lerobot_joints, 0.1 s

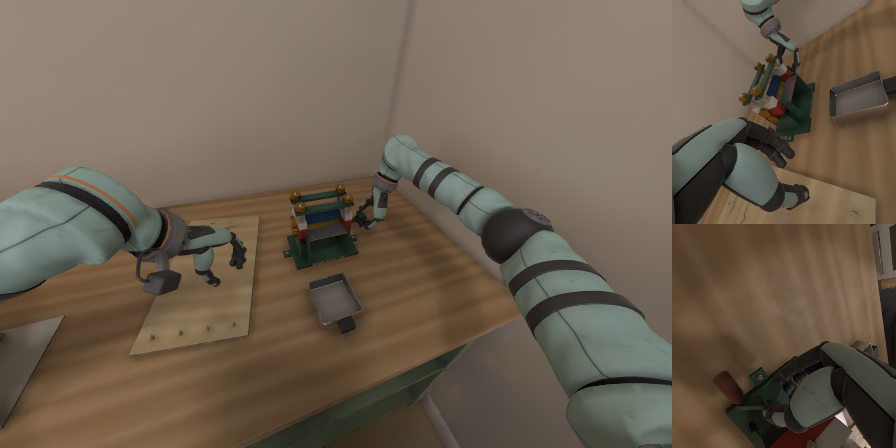R joints 84 49 -55 52 136 -112 -140, 657 -236 83, 54 45 -72, -80 -2 -61, 15, tips 12 24 104, 20 50 106, 5 53 104. L joints 74 56 -40 125 101 -99 69, 459 85 162, 0 0 -100, -76 65 0, 30, tips 12 -18 105, 20 -61 105, 5 -61 105. Torso joints 204. Base. Camera 175 -23 476, 75 -22 -63, -24 -97 4
{"right_j1.pos": 83.9, "right_j2.pos": 48.6, "right_j3.pos": -55.5, "right_j4.pos": 52.4, "right_j5.pos": 135.8, "right_j6.pos": -112.1, "right_j7.pos": -139.6, "right_grip.pos": 19, "right_thumb_x.pos": 12.4, "right_thumb_y.pos": 23.6, "right_thumb_z.pos": 104.3, "right_index_x.pos": 20.3, "right_index_y.pos": 50.0, "right_index_z.pos": 105.5, "right_middle_x.pos": 5.3, "right_middle_y.pos": 52.8, "right_middle_z.pos": 104.3, "left_j1.pos": 74.5, "left_j2.pos": 56.2, "left_j3.pos": -39.8, "left_j4.pos": 124.6, "left_j5.pos": 101.5, "left_j6.pos": -99.5, "left_j7.pos": 69.2, "left_grip.pos": 37, "left_thumb_x.pos": 12.2, "left_thumb_y.pos": -17.9, "left_thumb_z.pos": 104.8, "left_index_x.pos": 20.4, "left_index_y.pos": -60.8, "left_index_z.pos": 105.1, "left_middle_x.pos": 5.1, "left_middle_y.pos": -60.6, "left_middle_z.pos": 105.4, "t1.pos": 204.0, "forward.pos": 0.0, "left.pos": 0.0, "turn_left.pos": 0.0}

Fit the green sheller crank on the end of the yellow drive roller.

{"right_j1.pos": 83.6, "right_j2.pos": 48.9, "right_j3.pos": -55.3, "right_j4.pos": 53.7, "right_j5.pos": 135.8, "right_j6.pos": -111.2, "right_j7.pos": -138.6, "right_grip.pos": 1, "right_thumb_x.pos": 14.5, "right_thumb_y.pos": 41.5, "right_thumb_z.pos": 98.7, "right_index_x.pos": 18.0, "right_index_y.pos": 40.5, "right_index_z.pos": 101.7, "right_middle_x.pos": 4.8, "right_middle_y.pos": 45.3, "right_middle_z.pos": 101.0, "left_j1.pos": 74.5, "left_j2.pos": 56.2, "left_j3.pos": -39.8, "left_j4.pos": 124.6, "left_j5.pos": 101.5, "left_j6.pos": -99.5, "left_j7.pos": 69.3, "left_grip.pos": 37, "left_thumb_x.pos": 12.3, "left_thumb_y.pos": -18.6, "left_thumb_z.pos": 104.8, "left_index_x.pos": 20.4, "left_index_y.pos": -60.8, "left_index_z.pos": 105.1, "left_middle_x.pos": 5.0, "left_middle_y.pos": -60.1, "left_middle_z.pos": 105.4, "t1.pos": 204.0, "forward.pos": 0.0, "left.pos": 0.1, "turn_left.pos": 0.0}
